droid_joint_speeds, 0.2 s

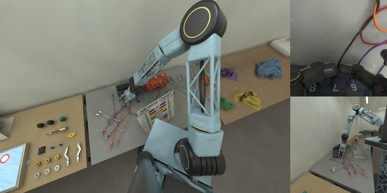R joints -25 48 40 124 -75 18 -21, 316 523 37, -5 26 -96, -82 54 19, 0, tips 0 -14 160, 30 95 176, 0 9 160, -30 95 176. Torso joints 584. Camera -1 229 866, 42 18 -89, 40 -92 0

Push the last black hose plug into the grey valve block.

[0.00, 0.00, 0.00, 0.00, 0.00, 0.01, 0.00, 1.00, 0.000, -0.039, 0.024, 0.000, 0.000, 0.000, 0.000, 0.050, 0.024, 0.000, 0.000, 0.000, 0.000]
